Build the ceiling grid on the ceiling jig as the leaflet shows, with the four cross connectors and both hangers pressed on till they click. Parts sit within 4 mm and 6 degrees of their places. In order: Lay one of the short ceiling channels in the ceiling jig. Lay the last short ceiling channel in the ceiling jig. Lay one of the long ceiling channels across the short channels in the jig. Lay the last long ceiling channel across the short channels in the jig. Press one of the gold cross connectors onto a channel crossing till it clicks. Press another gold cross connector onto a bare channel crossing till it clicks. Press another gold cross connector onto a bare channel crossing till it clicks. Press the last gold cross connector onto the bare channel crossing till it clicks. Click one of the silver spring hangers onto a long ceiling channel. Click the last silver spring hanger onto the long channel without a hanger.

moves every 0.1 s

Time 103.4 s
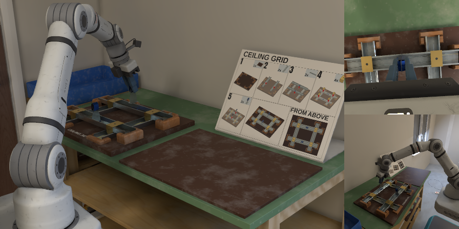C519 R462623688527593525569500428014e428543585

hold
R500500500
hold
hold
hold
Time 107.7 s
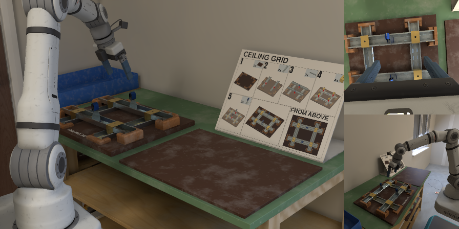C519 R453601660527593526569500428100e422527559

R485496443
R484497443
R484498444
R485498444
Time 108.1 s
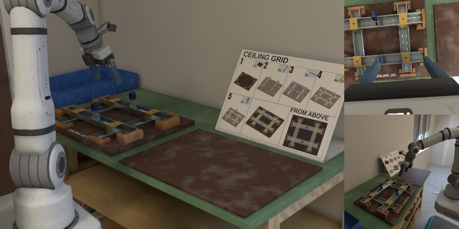C519 R446600638527593526569500428100e418521537

R486499449
R487500455
R490500465
R493500474
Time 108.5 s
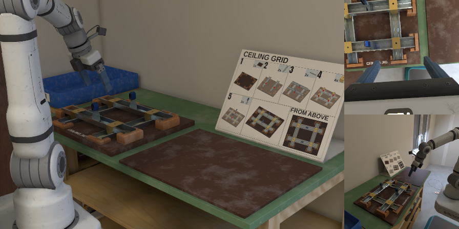C519 R440600621527593526569500428100e415520518

R496500486
hold
hold
hold
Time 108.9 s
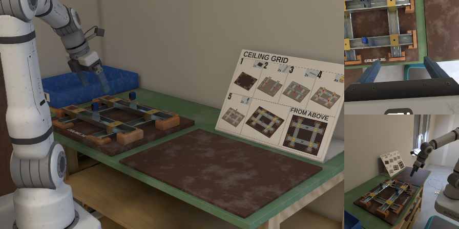C519 R440600619527593526569500428100e415520515

hold
hold
hold
hold
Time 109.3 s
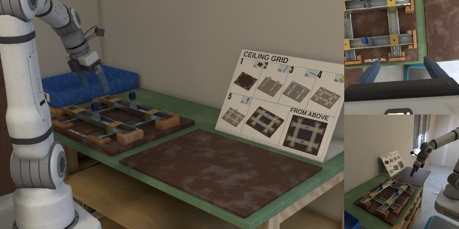C519 R440600619527593526569500428100e415520515

hold
hold
hold
hold
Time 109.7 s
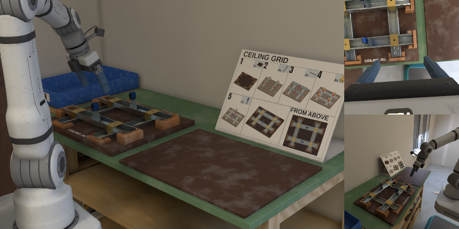C519 R440600619527593526569500428100e415520515

done
